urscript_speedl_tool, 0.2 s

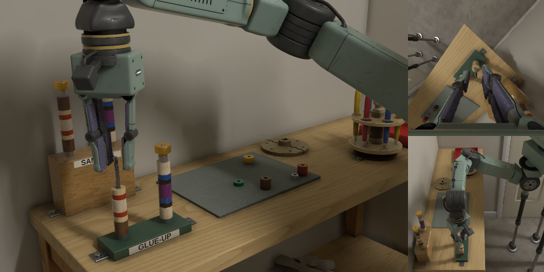R -132 225 623, 0 100 0, -98 0 20, 25. Camera 374, -1 30 95, 100 2 0

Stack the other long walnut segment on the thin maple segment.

speedl(in_tool([-0.069, -0.062, -0.136, 0.00, 0.00, 0.00]), a=5)
rq_move(201)
